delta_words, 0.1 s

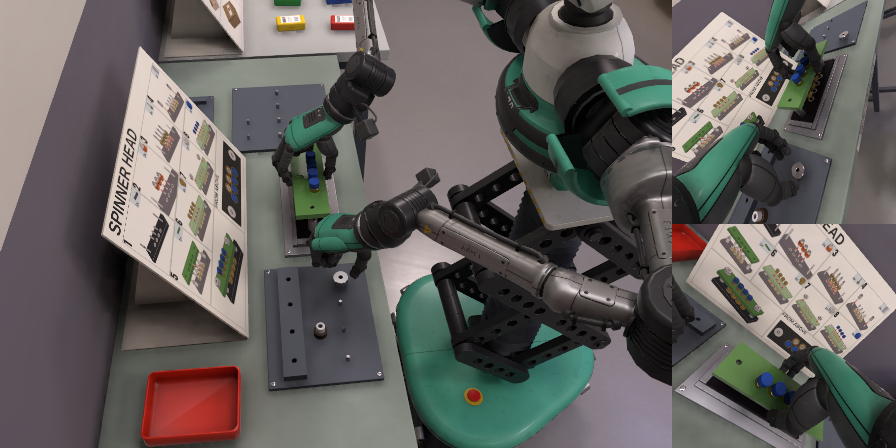R -39 730 782, 1 100 3, -99 1 -12, 52, tips 15 13 124, 24 80 125, 6 80 126, -10 43 56, -22 42 51. L 20 750 596, -1 100 -1, 83 0 -55, 34, tips 15 -22 125, 24 -71 125, 7 -71 125, -10 -40 66, -21 -40 59. Base. Camera 808, 1 74 67, 100 -2 0

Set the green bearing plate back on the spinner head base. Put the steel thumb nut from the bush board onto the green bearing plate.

R right 1 down 6 near 1 cw 1 close 15t502537490i498481497m499481495r500500500l501499501 L right 0 open 1t500500500i500500500m500500500r500500500l499500500 B500500500
